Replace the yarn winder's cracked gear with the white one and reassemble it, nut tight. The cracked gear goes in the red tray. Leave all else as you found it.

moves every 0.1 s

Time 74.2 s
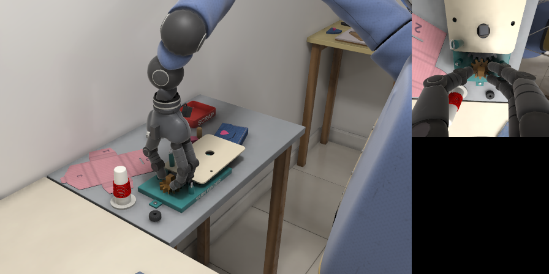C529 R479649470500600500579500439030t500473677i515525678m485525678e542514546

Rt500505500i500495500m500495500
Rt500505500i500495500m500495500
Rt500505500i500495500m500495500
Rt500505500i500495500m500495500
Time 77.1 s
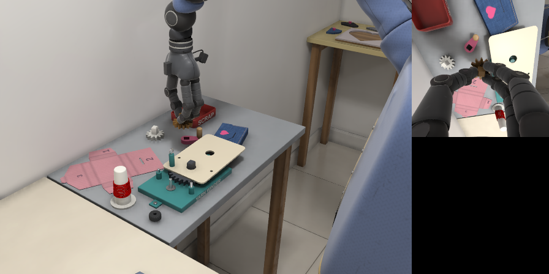C529 R485632523500600499559499419008t500484676i515515678m485514678e576510572

R507509555501509500500e523512523
R506508555501509500500e522512522
R506508555501509500500e520513521
R507508555501509500500e519513519
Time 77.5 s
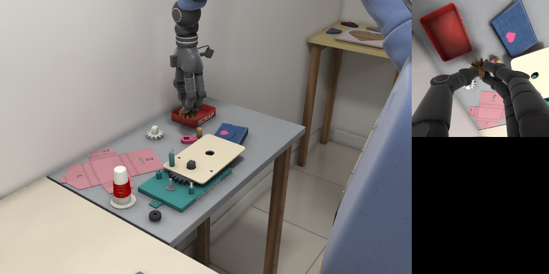C529 R488637547500600499548499412008t500484676i515515678m485514678e586515582

R506509554501509500500e518513518
R506508551501508500500e516513516
R505508546501507500500e513512513
R504507534501506500500e509510510
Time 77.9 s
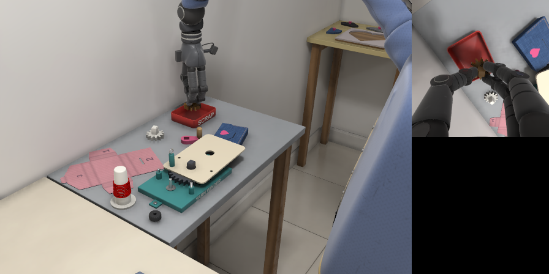C529 R491641568500600499537499407008t500484676i515515678m485514678e593520588

R503505522501504500500e505507507
R501502510
hold
R500499498
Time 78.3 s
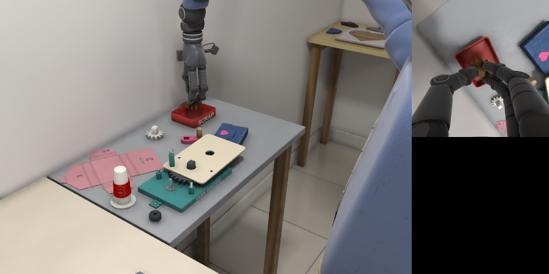C529 R491642572500600499535499406008t500485676i515515678m485514678e595521590

hold
hold
R500505498501500500500
R500511498
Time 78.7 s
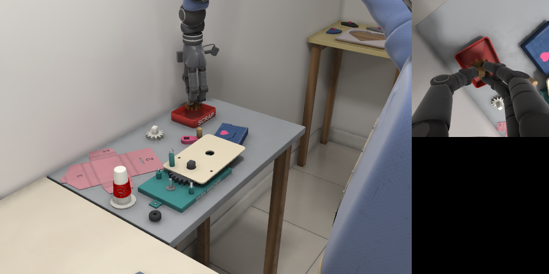C529 R491644572500600500535500406008t500485676i515515678m485514678e594521590

R501516498501501500500e496519510
R501516499e498526515
R500515500e498522513
R500512500
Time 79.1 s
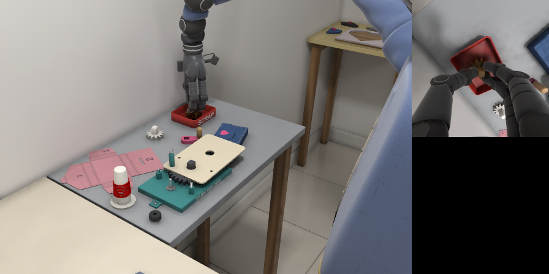C529 R491651573500600501534501406008t500485676i515515678m485514678e593529594

R500506498
R500501498
hold
hold
